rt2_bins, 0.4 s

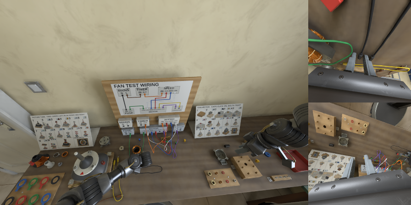R 325 -449 352, 17 11 -98, -48 88 1, 28. L 391 147 16, 9 57 -82, -99 15 0, 23. Base. Camera 134 -7 864, 74 -6 -67, -7 -100 0

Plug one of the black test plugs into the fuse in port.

0 128 128 128 128 128 128 189 128 128 128 128 128 128 255 128 128 128
